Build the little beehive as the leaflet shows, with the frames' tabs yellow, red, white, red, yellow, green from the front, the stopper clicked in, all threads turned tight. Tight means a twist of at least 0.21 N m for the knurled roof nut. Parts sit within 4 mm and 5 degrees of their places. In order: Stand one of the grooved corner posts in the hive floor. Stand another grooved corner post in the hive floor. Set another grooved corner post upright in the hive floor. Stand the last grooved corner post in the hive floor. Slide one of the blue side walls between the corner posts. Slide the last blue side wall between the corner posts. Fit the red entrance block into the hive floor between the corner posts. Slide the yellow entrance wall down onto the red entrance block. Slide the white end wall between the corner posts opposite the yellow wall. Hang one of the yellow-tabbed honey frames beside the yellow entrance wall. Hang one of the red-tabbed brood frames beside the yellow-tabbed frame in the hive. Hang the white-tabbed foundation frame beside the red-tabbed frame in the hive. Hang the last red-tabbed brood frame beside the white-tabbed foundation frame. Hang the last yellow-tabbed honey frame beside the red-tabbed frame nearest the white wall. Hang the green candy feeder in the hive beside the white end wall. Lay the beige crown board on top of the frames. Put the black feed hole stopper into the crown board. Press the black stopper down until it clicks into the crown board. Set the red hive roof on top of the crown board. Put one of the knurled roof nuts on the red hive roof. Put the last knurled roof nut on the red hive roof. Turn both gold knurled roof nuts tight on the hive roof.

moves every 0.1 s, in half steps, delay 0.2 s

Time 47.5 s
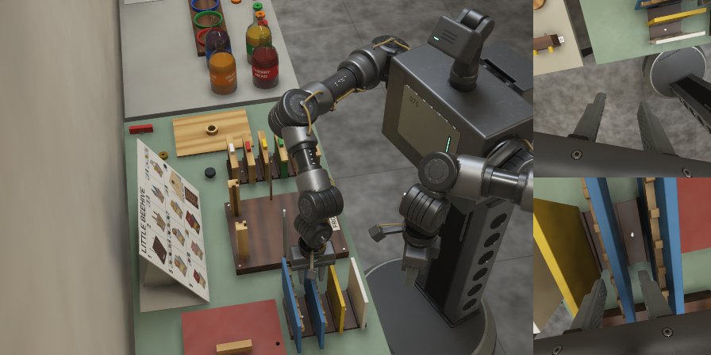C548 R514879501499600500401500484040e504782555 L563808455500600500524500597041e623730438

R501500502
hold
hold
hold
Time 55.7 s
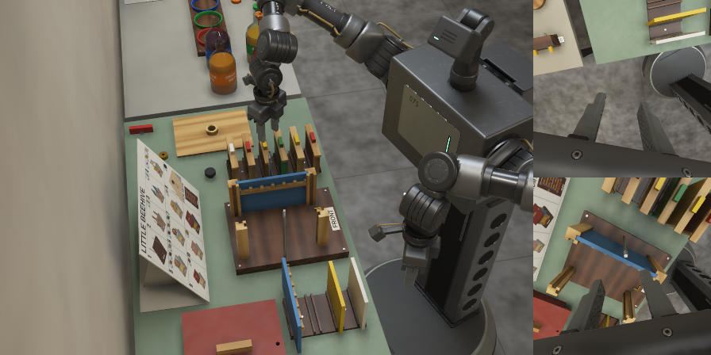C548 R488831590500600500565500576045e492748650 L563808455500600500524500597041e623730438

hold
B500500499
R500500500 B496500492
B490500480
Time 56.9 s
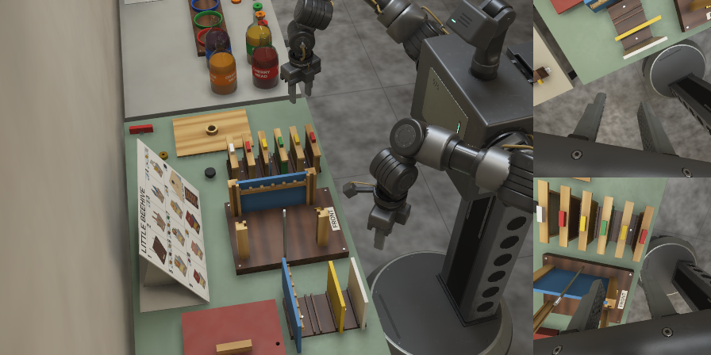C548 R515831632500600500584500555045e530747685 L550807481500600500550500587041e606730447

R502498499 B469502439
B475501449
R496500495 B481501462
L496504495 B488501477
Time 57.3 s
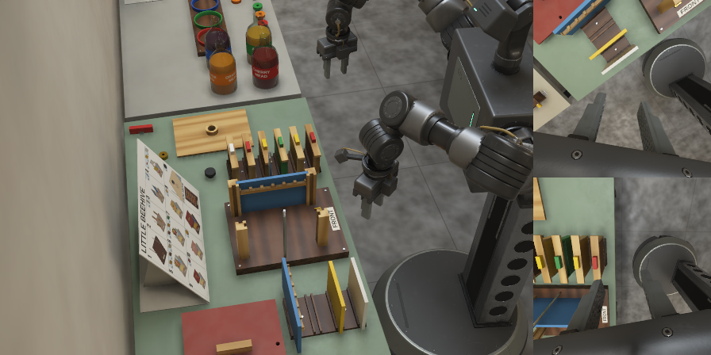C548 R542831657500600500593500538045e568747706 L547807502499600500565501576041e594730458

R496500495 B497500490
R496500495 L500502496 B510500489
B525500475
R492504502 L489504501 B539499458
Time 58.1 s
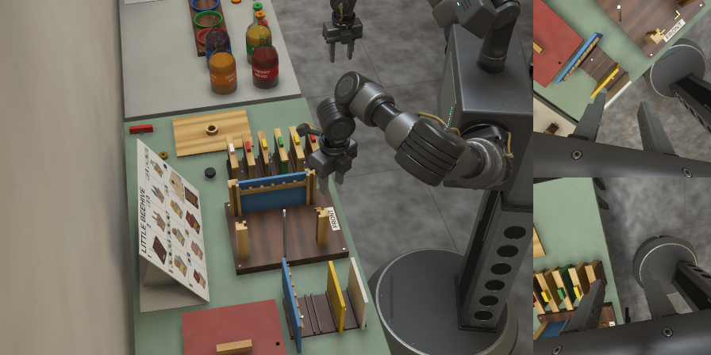C548 R542831679500600501598500518045e582747723 L515808526500600500580500560041e552730475

R506498499 B554497442
B544498452
B532499467
R504498498 B516499484
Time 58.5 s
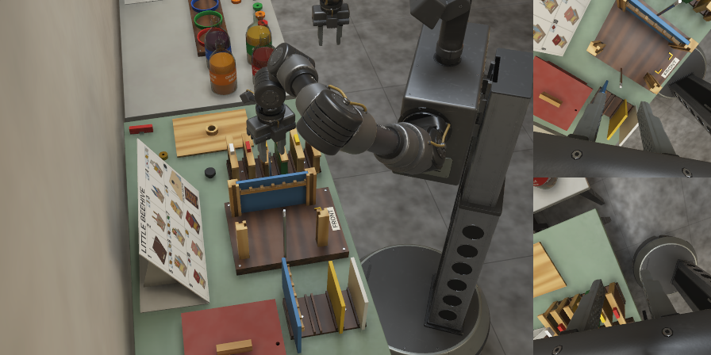C548 R537832699500600500600500501045e584747735 L485808552500600500589500546041e513730496

R504496494 L507496492 B506500498
R506494490 B503500512
B507500525
R496500497 L499502498 B512500536
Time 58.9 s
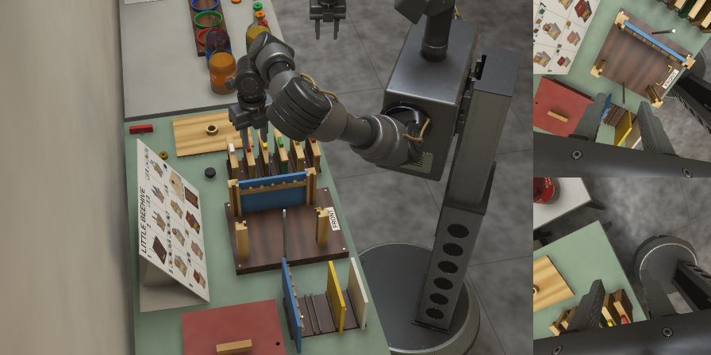C548 R535832702500600500600500498045e584748737 L480807557500600500590500544041e506730500

B516500545
L491504500 B519501553
R497500499 B521501562
B523501569
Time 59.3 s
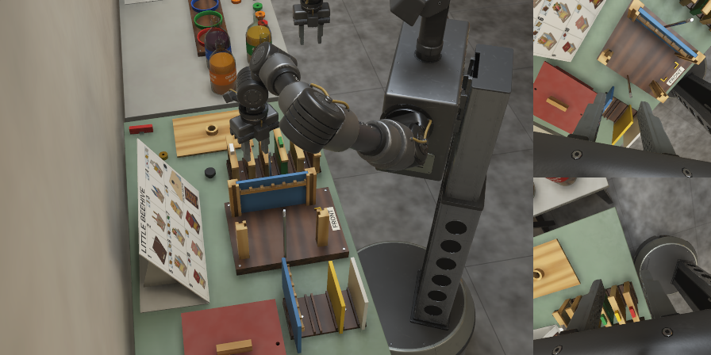C548 R516832694500600500599500511045e559747734 L480808543500600500583500555041e513730489

L505500496 B525501574
R499500498 B527502579
B528502582
B529502584
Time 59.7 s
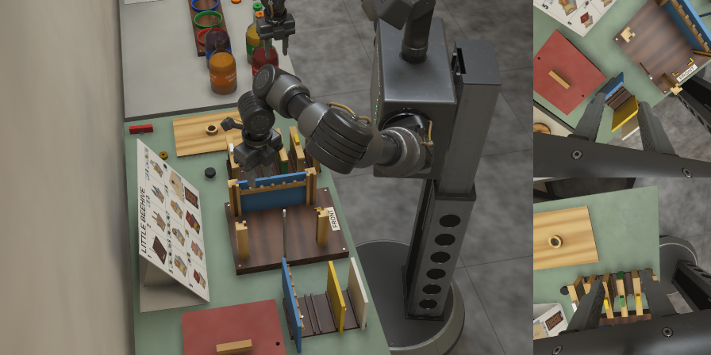C548 R487831675500600500595500532045e520747724 L484807520500600500570500571041e527730474

R501498497500498500500 B529502583
B529502583
B528502580
B526502575
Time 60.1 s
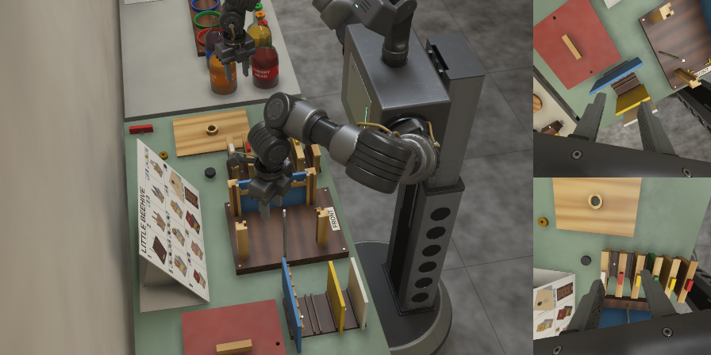C548 R462831650500600500586500552045e489747709 L491808498500600500554500584041e541730464

B523502568
B521501559
B518501550
B515501543
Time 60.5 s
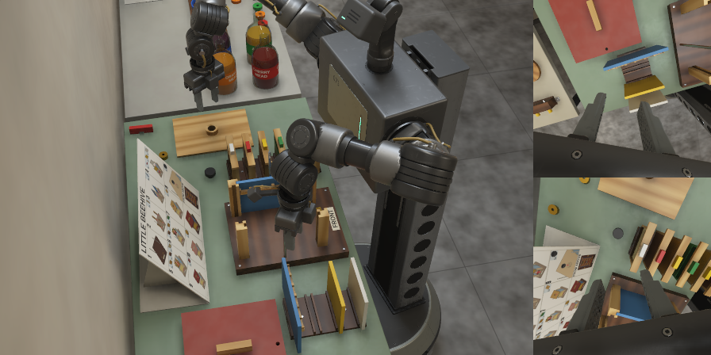C548 R441831618500600500571500570045e450747677 L505808477500600500533500595041e564730455

L499498503 B511501534
R502500504 B508500522
R502500504500502500500 B504500510
R501498506 L500498504
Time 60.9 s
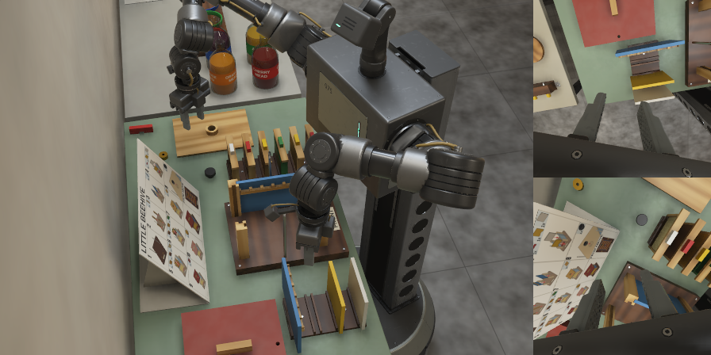C548 R434831603500600500564500577045e438747662 L512808468500600500523500597041e573730453

hold
hold
hold
hold
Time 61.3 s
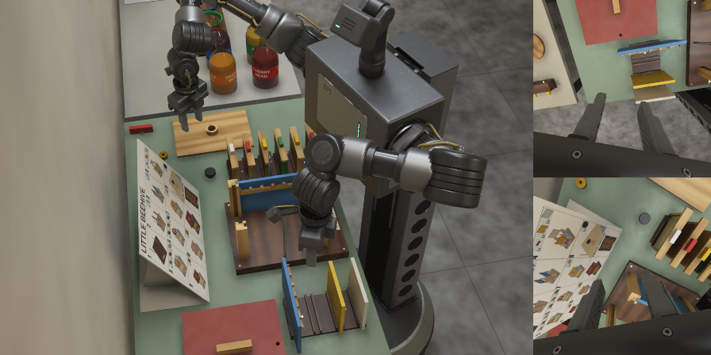C548 R434831603500600500564500577045e437747662 L512807469500600500522500597041e573730453

L499500498500546500500
L500500500500592500500
L501500502500616500500e503494505
L501500502500618500500
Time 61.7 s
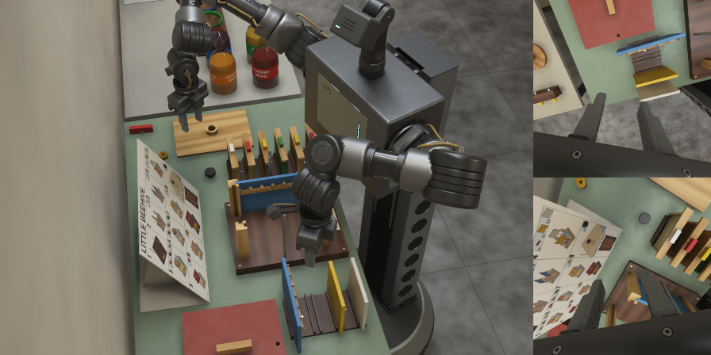C548 R434831602500600500564500577045e437747662 L512808468500600500551500586041e573730453

L500498500500618500500
L500500500500616500500e501492506
L500500500500616500500
L500500500498618501500
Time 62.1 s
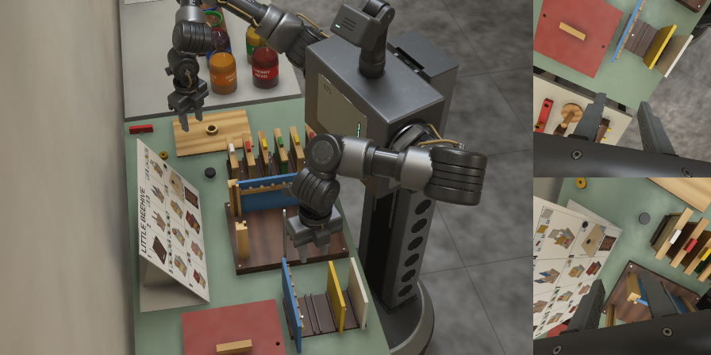C548 R434831602500600500564500577045e437747662 L512807468500600500598500520041e573729454

L502500499498618501500e504494507
L502500499500616500500
L501498502500618500500
L500500500500616500500e496510491
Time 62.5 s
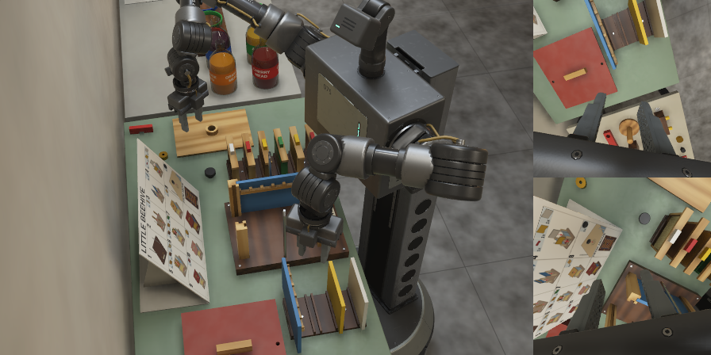C548 R434831603500600500564500577045e437747662 L512808468500600500586500449041e573728455

L500500500500616500500
L500502500500610500500
L497512504500580500500
L496526506500546500500
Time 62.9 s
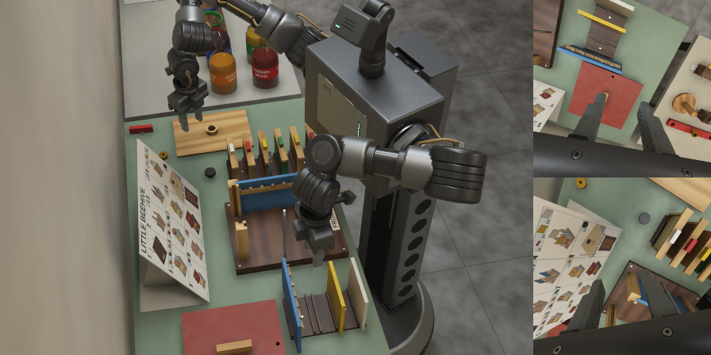C548 R434831602500600500564500577045e437747662 L512808468500600500521500402041e573729454

L494542510500532500500
L490552512500534500500
L488558512500538500500e470530479
L491560513500540500500e466536476
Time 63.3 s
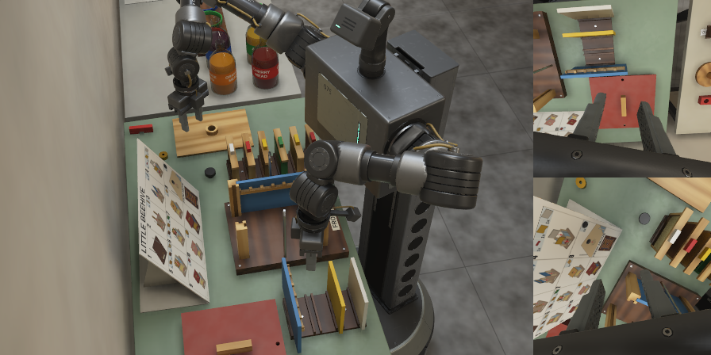C548 R434831603500600500564500577045e437747662 L511815470500600500482500402041e570732452

L491560513500538500500
L491560513501538502500
L491560513500540500500
L491560513500540500500
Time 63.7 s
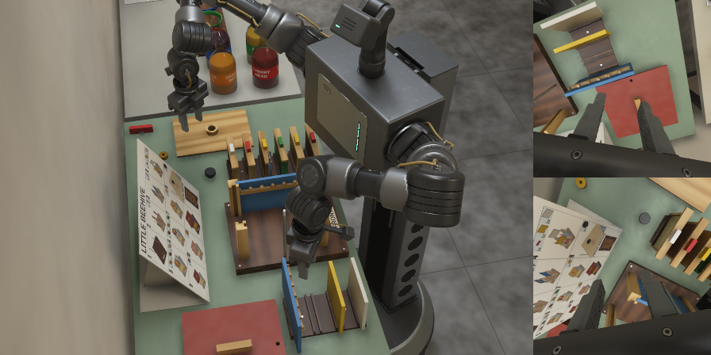C548 R434831602500600500564500577045e437747662 L509828473500600500455500411041e562739448

L489560514500540500500e462542485
L491558513500538500500e464548482
L491560513500538500500e463544487
L491560513501538502500e463536493
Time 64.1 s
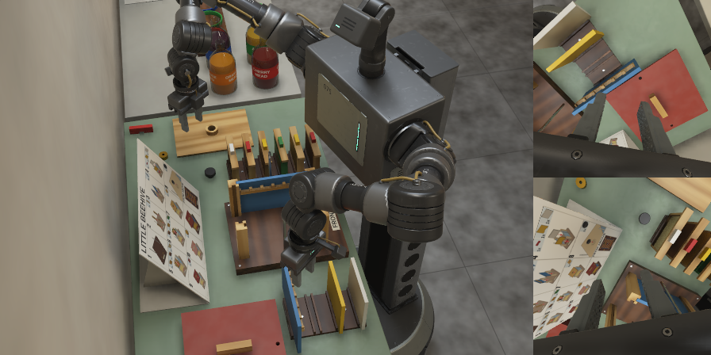C548 R434831603500600500564500577045e437747662 L507839475500600500434500425041e556744446

L489560514501540502500
L489558514500540500500
L491560513500538500500
L491560513500538500500
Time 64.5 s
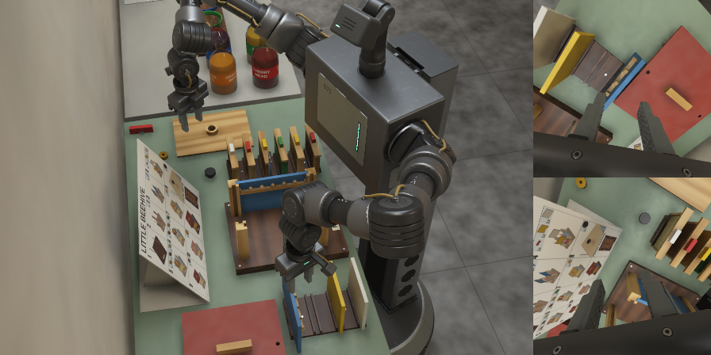C548 R434831602500600500564500577045e437747662 L505853478500600500414500449041e546754444

L491558513500538500500
L491554513500536500500
L492542511501530502500
L495530507501520502500
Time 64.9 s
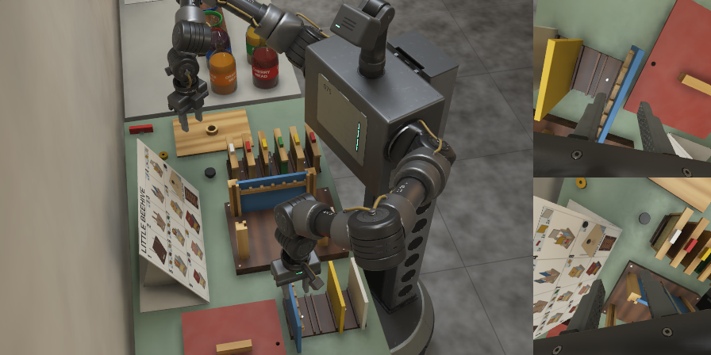C548 R434831602500600500564500577045e437747662 L503863481500600500404500471041e540761444

L499516503500510500500
L501506502500504500500
hold
hold
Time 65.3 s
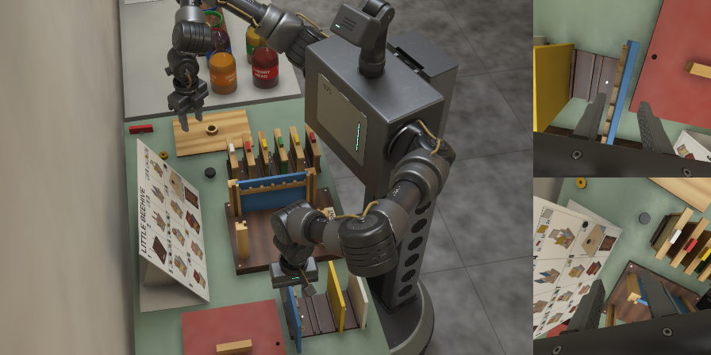C548 R434831602500600500564500577045e437747662 L502869482500600500401500483041e536766444

L499518498
L499538498
L502546499
L500538500e496546491
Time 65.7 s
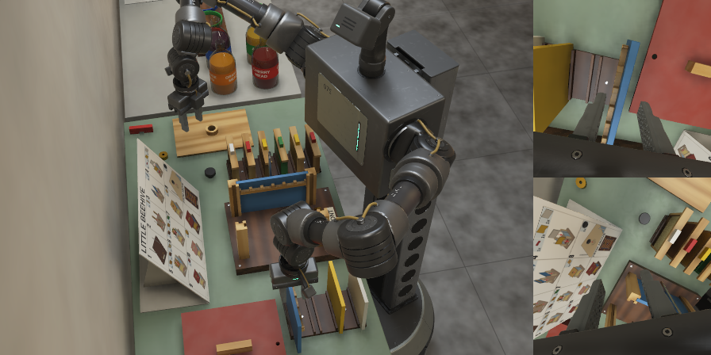C548 R434831603500600500564500577045e437747662 L502871482500600500401500483041e536767444

L500524500e502540490
L500514500500498500500e503528492
Le501512497
hold
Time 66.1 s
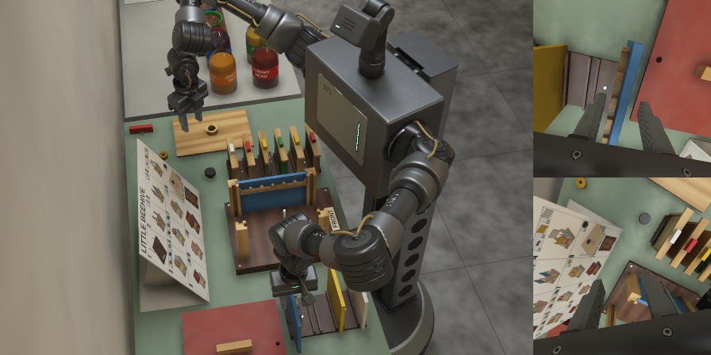C548 R434831602500600500564500577045e437747662 L502879482500600500401500483041e535777442

hold
L500498500500500500460
hold
hold
hold
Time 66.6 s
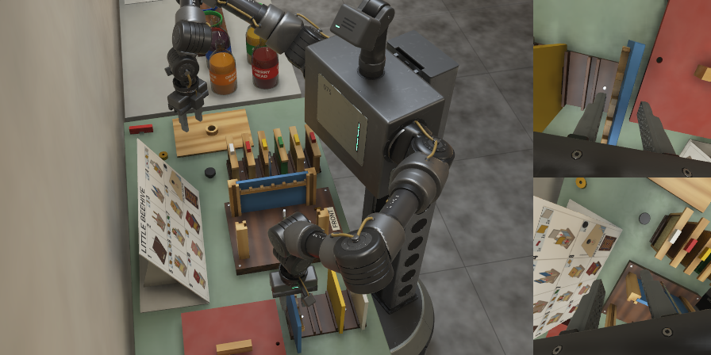C548 R434831602500600500564500577045e437748662 L502879482500600500402500482041e535777442

hold
hold
hold
hold
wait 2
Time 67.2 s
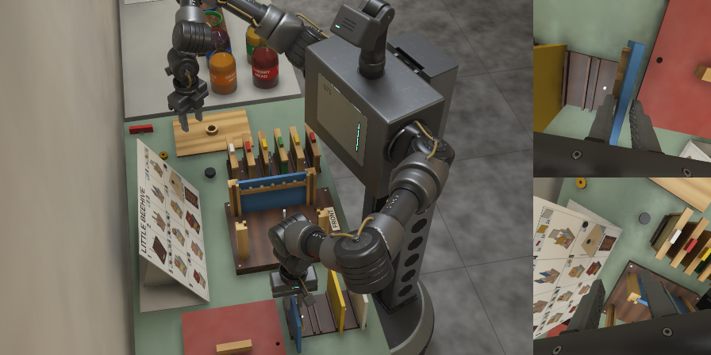C548 R434831602500600500564500577045e437748662 L502879482500600500402500482010e535777442

hold
hold
L501476502
L496450506500496500500
L488426521500484500500
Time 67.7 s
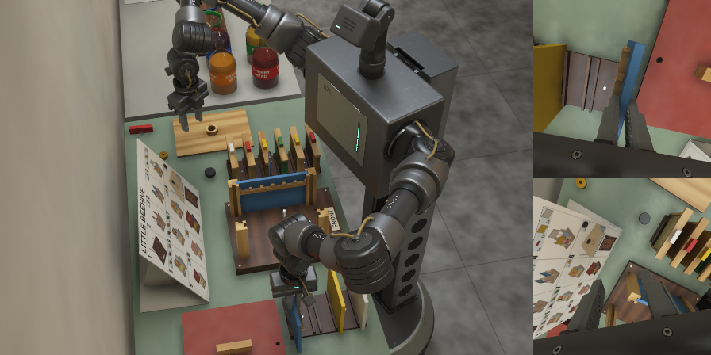C548 R434831602500600500564500577045e437748662 L502877482500600500402500482009e535776442

L483414537500474500500
L479412548500466500500
L477416553500464500500
L479418557500462500500e478434542
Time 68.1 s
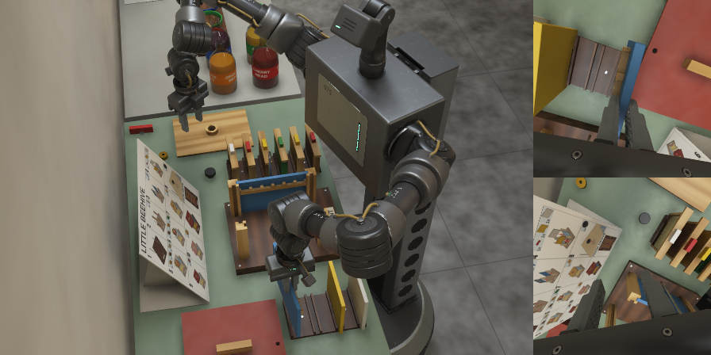C548 R434831602500600500564500577045e437748662 L499863487500600500405500470009e535768445

L482418558500460500500e482432545
L486420558502460499500e488438544
L488420557502460499500e492442544
L491418558500462500500
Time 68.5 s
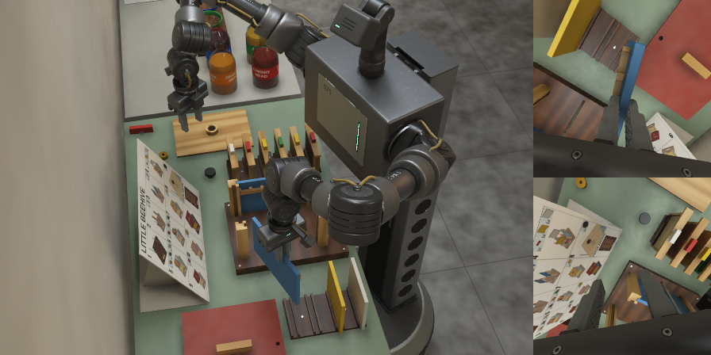C548 R434831602500600500564500577045e437747662 L495846499500600500417500445009e530754453

L495420558500462500500
L498418559500460500500
L500422560500460500500
L505434560500460500500
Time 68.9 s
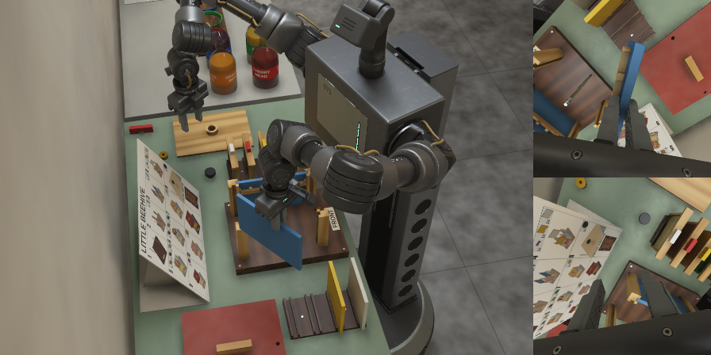C548 R434831602500600500564500577045e437747662 L493827512500600500438500421009e529739465

L508450558501462502500
L510468557501460502500
L512486556502460499500e487482537
L517496556502462499500
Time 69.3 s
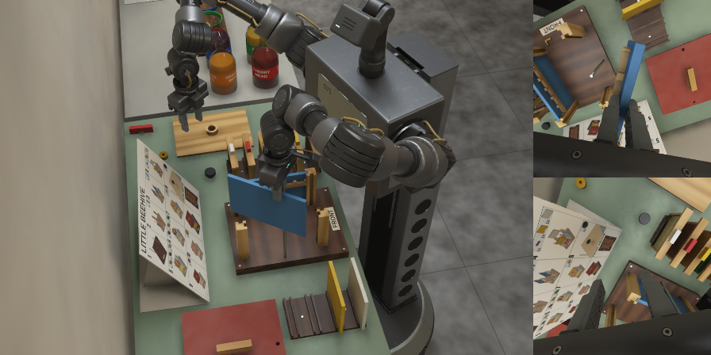C548 R434831603500600500564500577045e437747662 L494817523500600500459500409009e529733471

L521498557500462500500
L525500557500460500500
L527502556500460500500
L529514555501462502500
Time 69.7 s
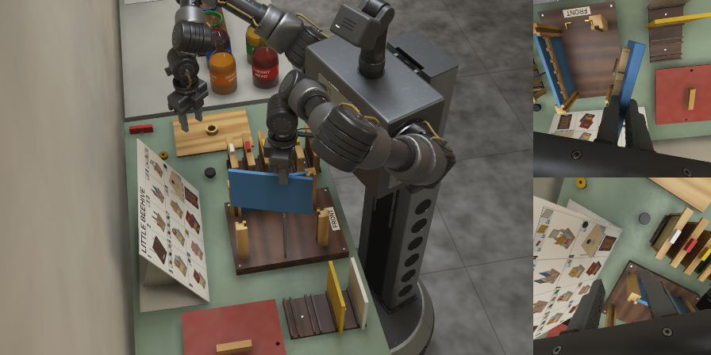C548 R434831602500600500564500577045e437747662 L498816535500600500486500401009e526730479

L529532550501464502500
L522562536502472499500
L512584521502484499500
L505580506e452546519
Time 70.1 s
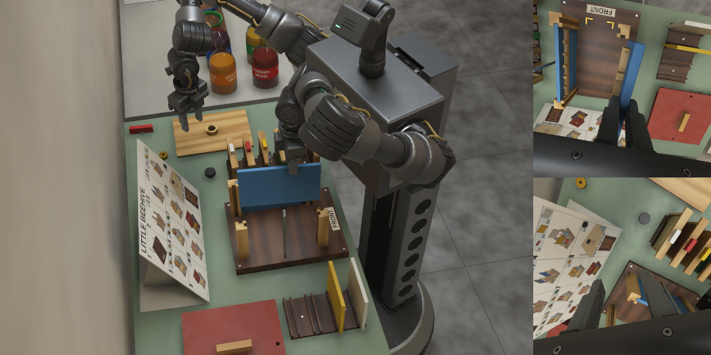C548 R434831603500600500564500577045e437747662 L504821545499600500512500401009e520730487

L502560499
L502530499
hold
hold
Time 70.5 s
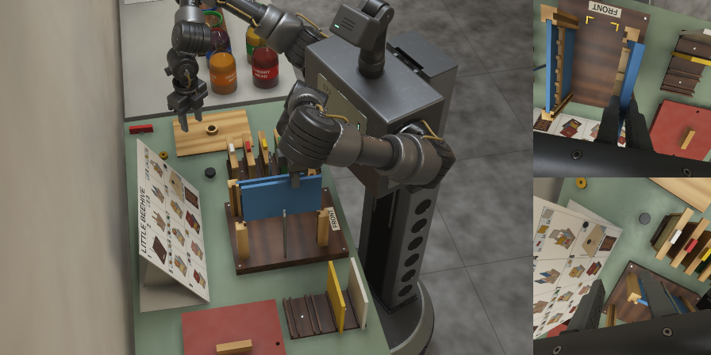C548 R434831602500600500564500577045e437747662 L505836547500600501517500401009e510740491

hold
L497510499
L496522500498500501500
L498530501
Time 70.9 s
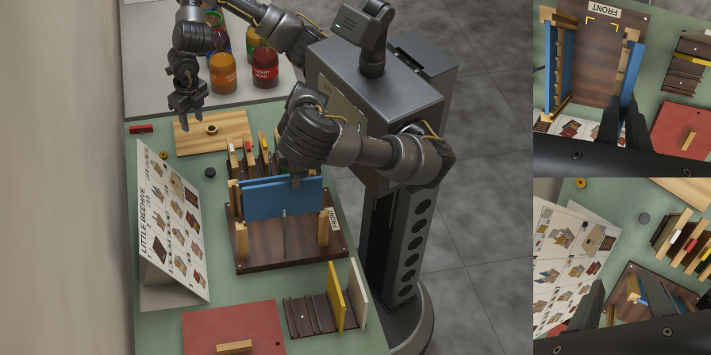C548 R434831603500600500564500577045e437747662 L505837547500600500517500401009e509740491

L501530502
L503542501
L500558500
L500574500
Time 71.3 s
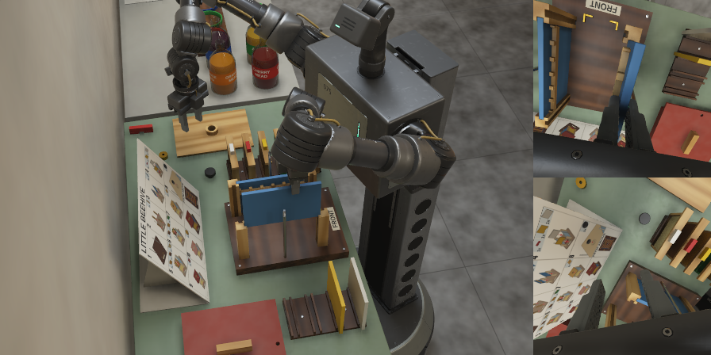C548 R434831603500600500564500577045e437747662 L504844547500600500517500401009e505746493

L500582500e461568517
L500584500e465572515
L503580501e469572513
L502566499e476560510
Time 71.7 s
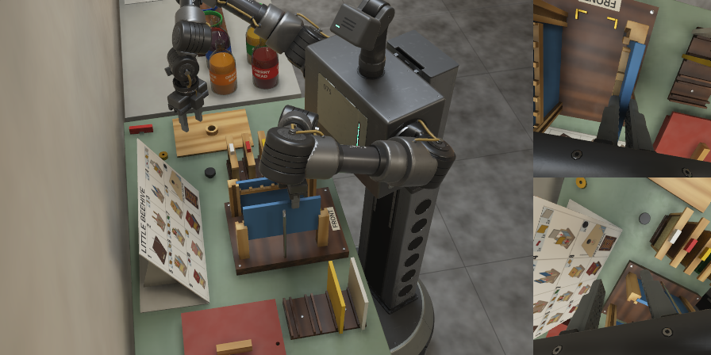C548 R434831603500600500564500577045e437747662 L504860547500600500517500401009e497760496

L502548499500500500500
L500532500
L500522500
L500512500
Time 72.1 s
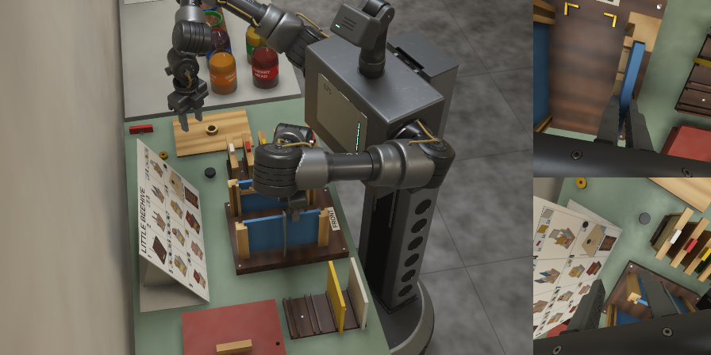C548 R434831602500600500564500577045e437747662 L504871547500600500517500401009e493769497

hold
hold
hold
L500500500500500500519
hold
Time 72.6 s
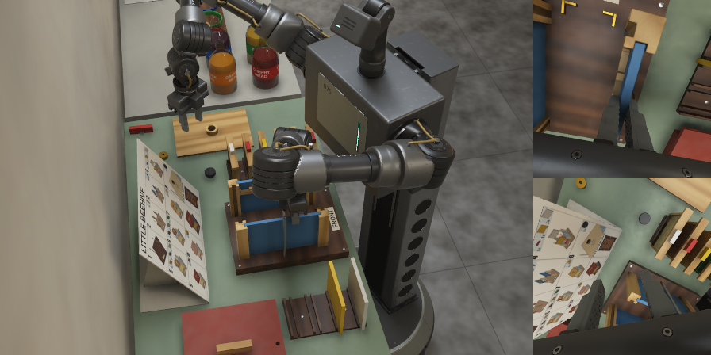C548 R434831603500600500564500577045e437747662 L504873547500600499517500401009e493772497

hold
hold
R496504506500504500500 L502488499
R490512516500514500500e505498511 L502464499
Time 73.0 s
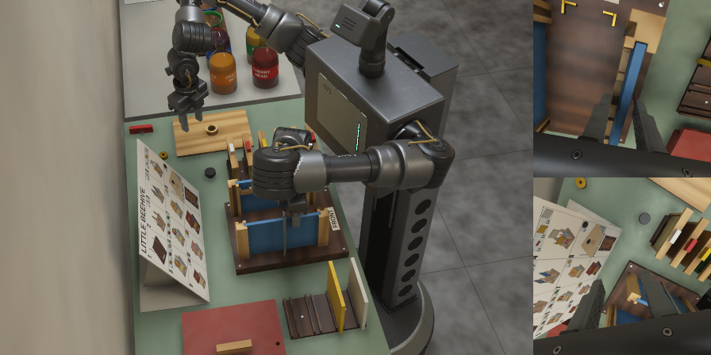C548 R434831603500600500564500577045e437747662 L504873547500600499517499401028e493772498

R480524528500524500500e508500521 L500434500
R472530538500532500500 L500410500
R467536547500538500500 L496398491500494500512
R466538548500540500500 L486396476500486500500
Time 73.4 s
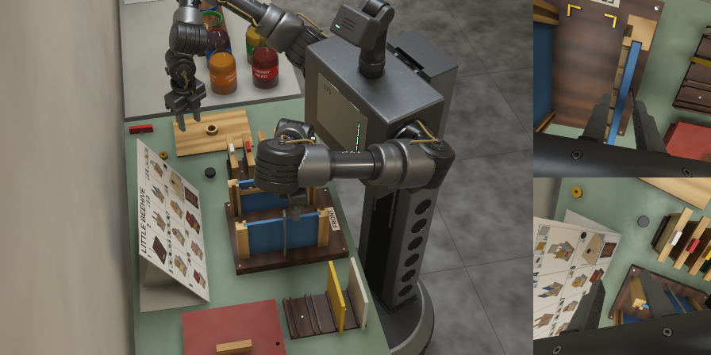C548 R430835608500600500575500566045e438749666 L504861547499600500517500401028e496761496

R465540546500540500500 L474418457499476498500
R465538546501540502500 L467450438501468497500e551464435
R463540547501542502500 L464474426502462499500
R465540546501542502500 L465486424500460500500
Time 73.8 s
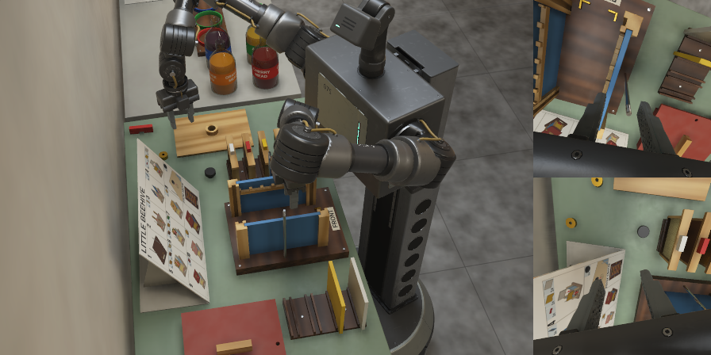C548 R424843616501600500589499545045e437755672 L501845541500600499529499404040e505749489

R466540548500540500500 L469488424500460500500
R464538549500540500500 L471488423498460501500
R466538548500540500500e506526526 L476488423498460501500
R466538548501540502500 L478488419500460500500
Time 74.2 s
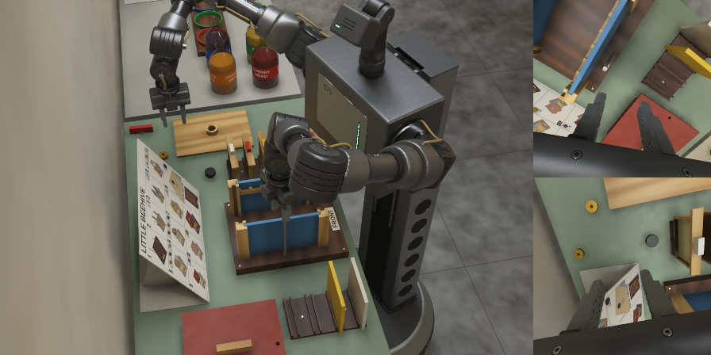C548 R416852627501600500599499514045e437764681 L493842524500600500557500418040e516747472

R465538546501540502500 L480488418500460500500
R465538546501540502500 L483486419500460500500
R466540548500540500500 L487488419498460501500e544496463
R464540549500540500500 L492488419498460501500
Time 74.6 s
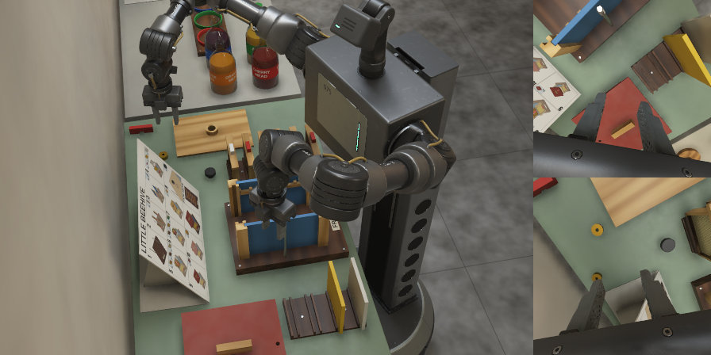C548 R408860637500600500599500485045e438770685 L489839507500600500578500438040e525748461

R464540549501542502500e503538519 L495488418500460500500
R466538548501542502500 L497486417500460500500
R466538548500540500500 L502488417500460500500e545494474
R465538546499540503500e501534511 L504488418498460501500e545484482
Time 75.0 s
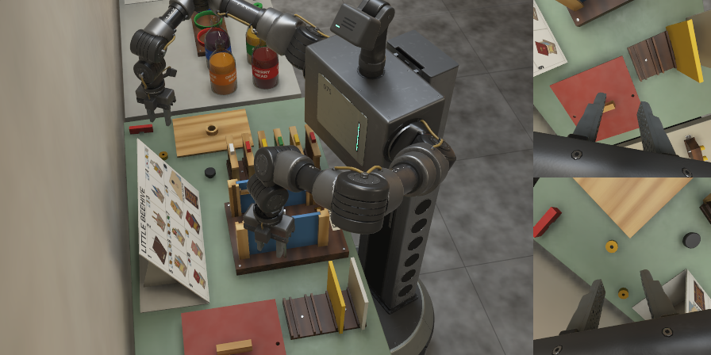C548 R401868647501600501590500457045e439777688 L488836490500600501593500463040e535749454

R466540548501540502500e500534509 L507488419498460501500e543488483
R465540551500540500500 L510486420500460500500e541498480
R463538547500540500500 L512486420500462500500
R465538546501540502500e496532500 L514488420500462500500
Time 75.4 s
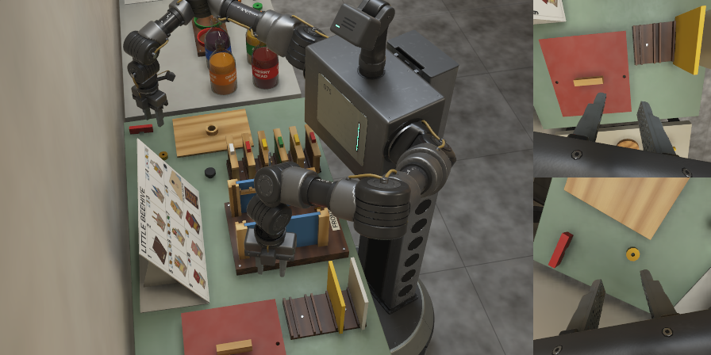C548 R394877657501600500574500433045e438783690 L489834473500600500600500491040e544747449

R467538545501540502500 L516490432499468498500
R466540550501542502500 L515492448499474498500
R463540547499540503500 L510496471498484501500
R464540549500540500500 L503498488
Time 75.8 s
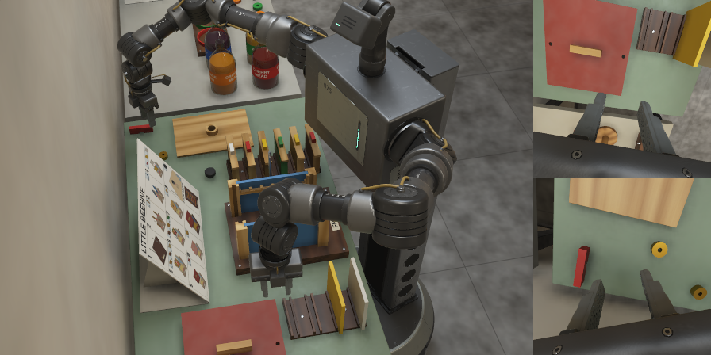C548 R386885667500600500552500414045e437789688 L492832459500600501599500514040e550747445

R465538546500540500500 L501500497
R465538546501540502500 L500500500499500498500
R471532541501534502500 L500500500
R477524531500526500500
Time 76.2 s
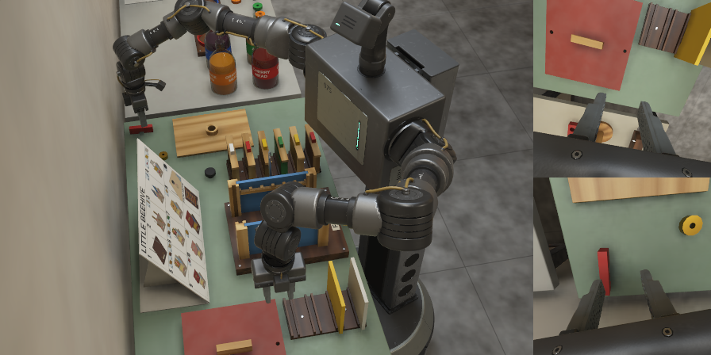C548 R380892675500600500528500404045e434794684 L493831457499600500599500517040e552748445

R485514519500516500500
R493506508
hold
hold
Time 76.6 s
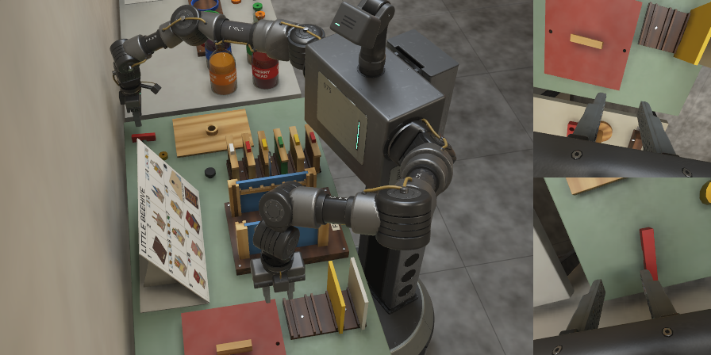C548 R375896681501600500512500401045e431800678 L493831457500600500599500517040e551748445

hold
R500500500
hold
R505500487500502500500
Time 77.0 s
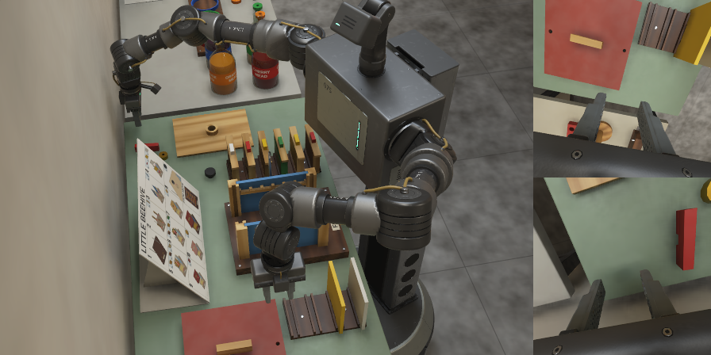C548 R375896681500600500512500401045e432800678 L493831457500600500599500517040e551748445

R513500467500504500500
R520500441500506500500
R528498422500506500500
R529498419500506500500
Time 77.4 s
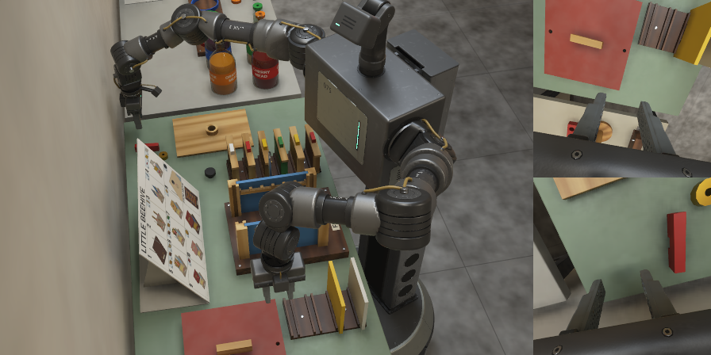C548 R378897675500600500509500400045e432799680 L493831457500600500599500517040e551748445

R524498435498506501500
R516500459
R507500483500502500500
R502500495
